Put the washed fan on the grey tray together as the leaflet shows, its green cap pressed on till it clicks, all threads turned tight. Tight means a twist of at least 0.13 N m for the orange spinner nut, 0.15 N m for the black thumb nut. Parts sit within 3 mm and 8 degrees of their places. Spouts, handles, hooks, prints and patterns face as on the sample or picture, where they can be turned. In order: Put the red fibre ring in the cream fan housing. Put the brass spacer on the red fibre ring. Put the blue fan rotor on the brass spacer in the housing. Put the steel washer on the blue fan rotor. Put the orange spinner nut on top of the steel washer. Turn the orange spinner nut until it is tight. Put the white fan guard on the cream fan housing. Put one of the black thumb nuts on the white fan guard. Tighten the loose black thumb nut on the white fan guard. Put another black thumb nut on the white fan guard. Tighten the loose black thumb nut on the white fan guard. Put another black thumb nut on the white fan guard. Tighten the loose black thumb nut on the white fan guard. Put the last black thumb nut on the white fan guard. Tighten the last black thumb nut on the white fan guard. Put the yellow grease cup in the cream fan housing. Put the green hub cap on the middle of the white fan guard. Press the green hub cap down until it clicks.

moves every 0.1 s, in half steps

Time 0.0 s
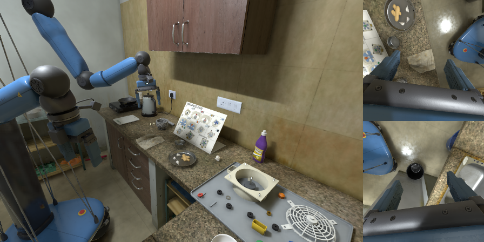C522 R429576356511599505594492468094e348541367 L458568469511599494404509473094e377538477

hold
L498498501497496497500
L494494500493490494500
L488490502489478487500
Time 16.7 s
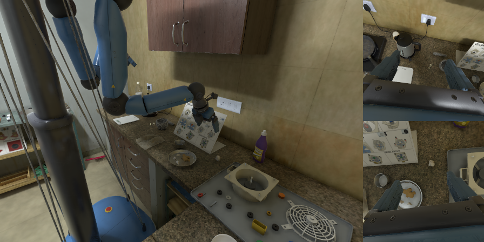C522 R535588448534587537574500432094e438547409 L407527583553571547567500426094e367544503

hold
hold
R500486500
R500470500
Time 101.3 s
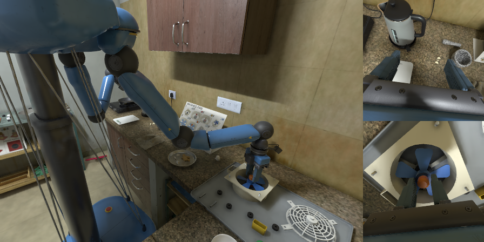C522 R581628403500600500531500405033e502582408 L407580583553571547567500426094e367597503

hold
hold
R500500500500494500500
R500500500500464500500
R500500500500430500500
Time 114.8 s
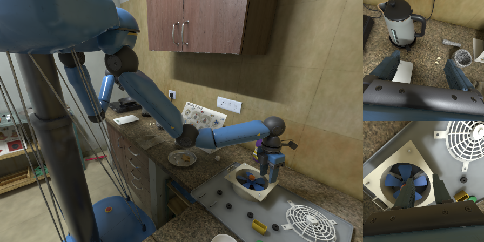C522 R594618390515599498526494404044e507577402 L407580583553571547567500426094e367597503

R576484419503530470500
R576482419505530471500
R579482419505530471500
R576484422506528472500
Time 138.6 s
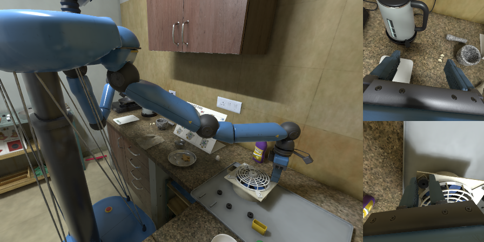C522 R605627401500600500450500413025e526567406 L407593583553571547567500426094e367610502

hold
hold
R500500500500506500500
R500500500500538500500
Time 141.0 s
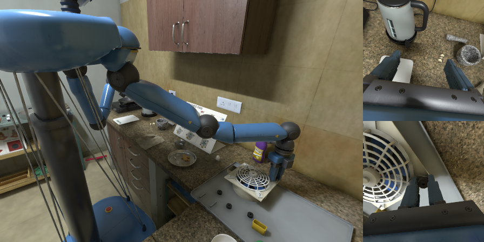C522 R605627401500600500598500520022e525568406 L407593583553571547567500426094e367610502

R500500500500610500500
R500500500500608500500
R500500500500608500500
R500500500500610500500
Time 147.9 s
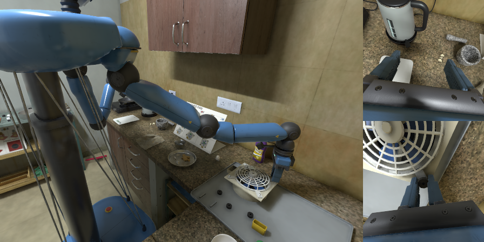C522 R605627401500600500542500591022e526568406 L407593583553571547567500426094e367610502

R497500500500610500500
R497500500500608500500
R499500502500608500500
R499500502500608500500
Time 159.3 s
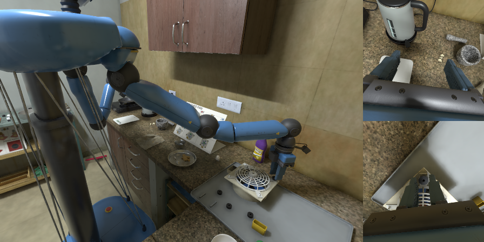C522 R605623401500600500517500402025e525568406 L407593583553571547567500426094e367610502

R500498500500420503500
R500500500500406500500
R500498500500400500500
R500500500500396500500
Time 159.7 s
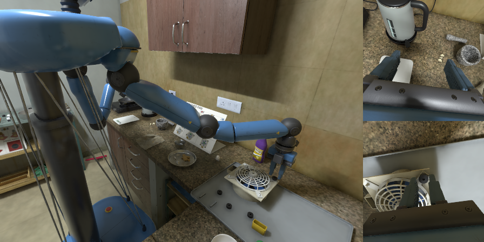C522 R605623401500600500575500434025e526568406 L407593583553571547567500426094e367610502

R500498500500396500500
R497500500500398500500
R500500500500398500500
R500500500500398500500
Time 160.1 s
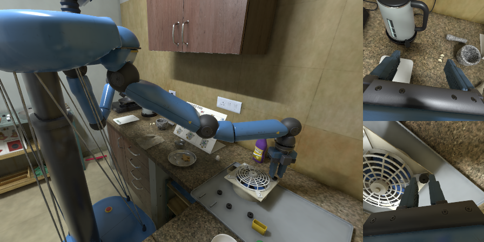C522 R605623401500600500600500506025e525568406 L407593583553571547567500426094e367610502

R500498500500396500500
R500500500500398500500
R500498500500398500500
R500498500500396500500
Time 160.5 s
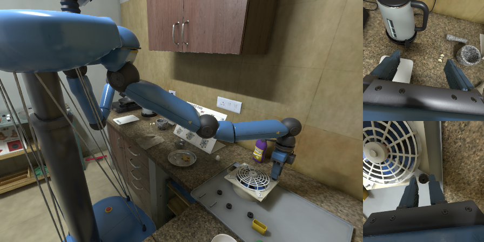C522 R605623401500600500574500568025e525568406 L407593583553571547567500426094e367610502

R500500500500396500500
R500500500500398500500
R498500499500398500500
R498498499500396500500
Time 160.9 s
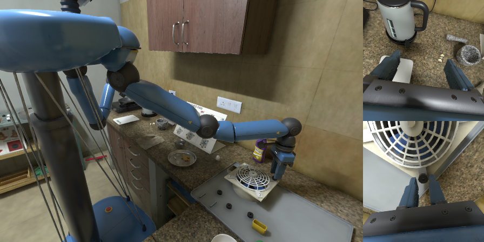C522 R605623401500600500495500600025e525568406 L407593583553571547567500426094e367610502

R500500500499402502500
R500500500500408500500
R500508500500432500500
R498526499500468500500
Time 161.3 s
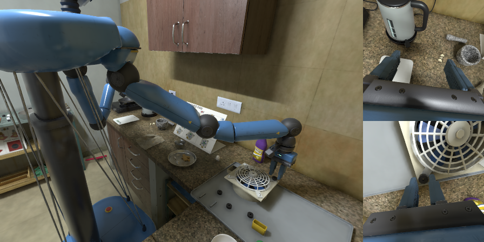C522 R605624401500600500435500576025e526568406 L407593583553571547567500426094e367610502

R500528500
R500514500
hold
R500500500500500500495
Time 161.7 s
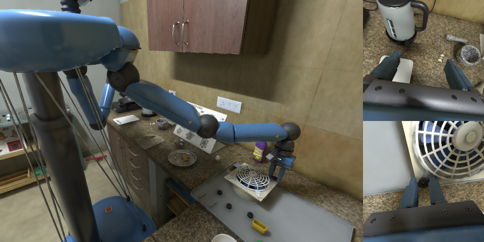C522 R605627401500600500432500574025e525568406 L407593583553571547567500426094e367610502

hold
R500498500500500500495
hold
hold
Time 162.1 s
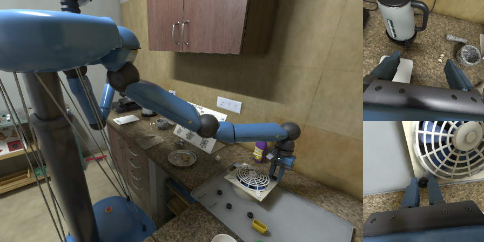C522 R605627401500600500432500574022e526567406 L407593583553571547567500426094e367610502

R498500499500500500495
hold
R498500499500500500495
hold
hold
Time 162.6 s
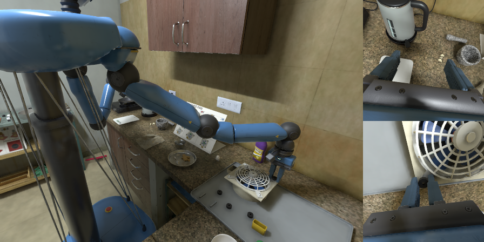C522 R605627401500600500432500573021e525568406 L407593584553571547567500426094e367610502

R500500500500506500504
R500500500500534500500
R500500500500564500500
R500500500500582500500
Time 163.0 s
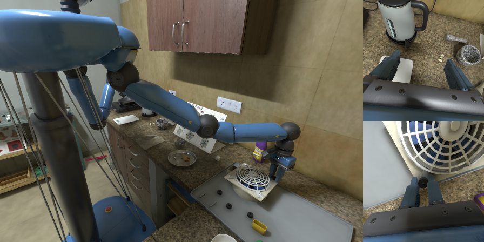C522 R605627401500600500460500592021e526567406 L407593583553571547567500426094e367610502

R500500500500590500500
R500500500500594500500
R500500500500596500500
R500500500500596500500
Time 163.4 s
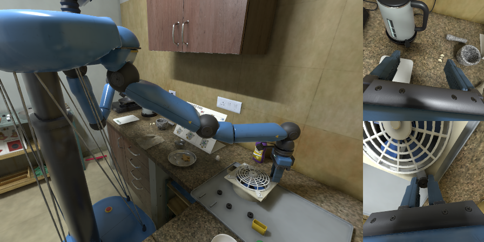C522 R605627401500600500530500595021e525568406 L407593583553571547567500426094e367610502

R500500500500594500500
R500500500500588500500
R500500500500576500500
R500500500500546500500
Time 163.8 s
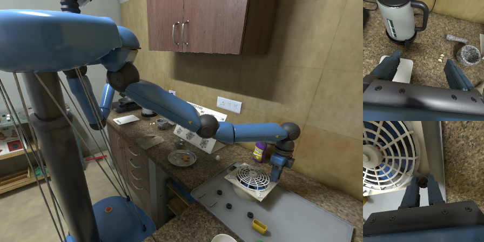C522 R605627401500600500579500561021e525568406 L407593583553571547567500426094e367610502

hold
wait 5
R500502500
hold
hold
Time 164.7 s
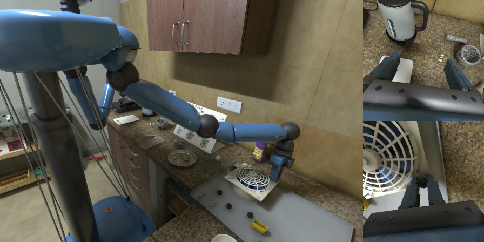C522 R605627401500600500580500560021e526567406 L407593583553570547567500426094e367610502

R500502500500534500500
R500502500500568500500
R500502500500584500500
R500502500500588500500
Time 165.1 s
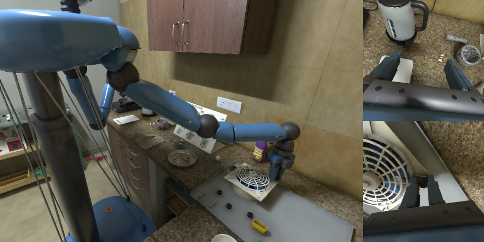C522 R605627401500600500599500514021e526568406 L407593583553571547567500426094e367610502

R500502500500586500500
R500502500500576500500
R500502500500546500500
R500502500500516500500
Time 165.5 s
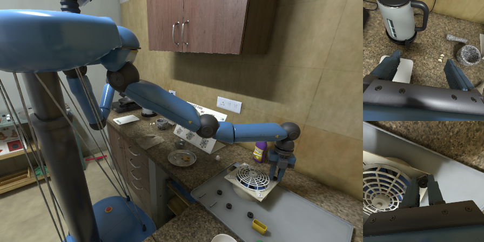C522 R605627401500600500595500470021e526567406 L407593583553571547567500426094e367610502

hold
hold
R500502500500532500500
R500502500500566500500
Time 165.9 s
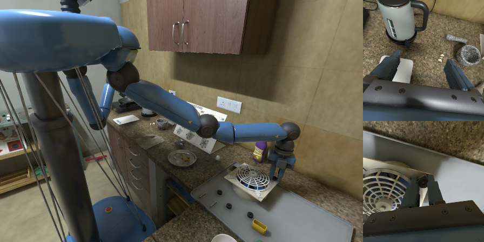C522 R605627401500600500589500454021e526567406 L407593583553571547567500426094e367610502

R500502500500584500500
R500502500500590500500
R500502500500588500500
R500502500500576500500
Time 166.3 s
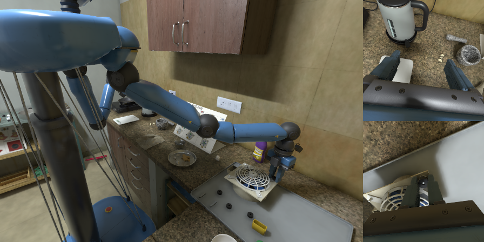C522 R605627401500600500544500410021e526567406 L407593583553571547567500426094e367610502

R500502500500546500500
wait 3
R500502500500500500510
R500502500500500500504
hold
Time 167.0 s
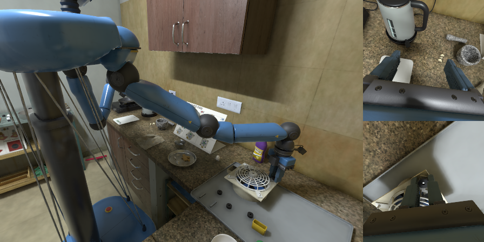C522 R605627401500600500532500405021e526567406 L407593583553571547567500426094e367610502

hold
hold
R500498500
R500488500
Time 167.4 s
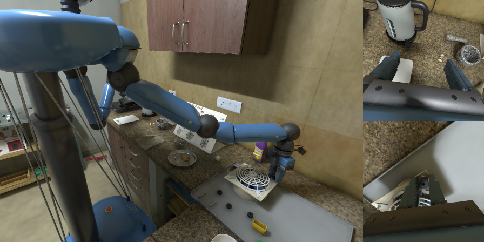C522 R605628401500600500532500405025e526568406 L407593583553571547567500426094e367610502

R500472500
R500470500500480500500
R500484500500444500500
R500496500500414500500
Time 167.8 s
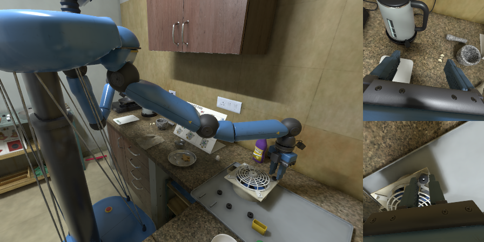C522 R605623401500600500550500413025e526567406 L407593583553571547567500426094e367610502

R500500500500400500500
R498500499500394500500
R498498499500392500500
R500500500500390500500
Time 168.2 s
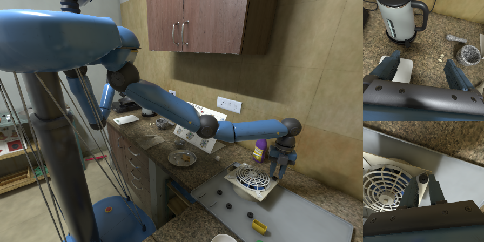C522 R605623401500600500597500474025e525568406 L407593583553571547567500426094e367610502

R500500500500390500500
R500500500500392500500
R500500500500392500500
R500498500500390500500
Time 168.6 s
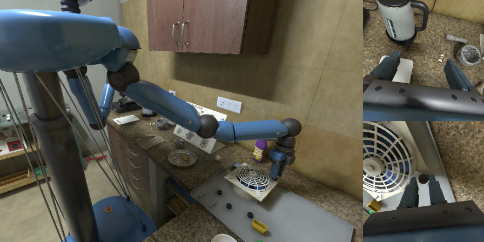C522 R605623401500600500585500553025e525568406 L407593583553571547567500426094e367610502

R498498499499390502500
R498500499499392502500
R500500500500392500500
R500498500500392500500
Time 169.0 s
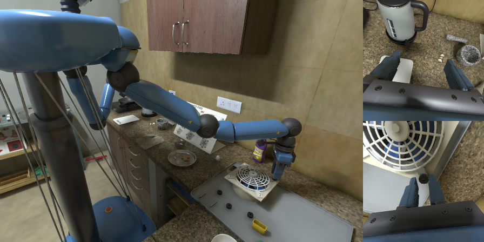C522 R605623401500600500528500596025e526567406 L407593583553571547567500426094e367610502

R500500500500392500500
R500500500500390500500
R500498500500392500500
R500498500500392500500
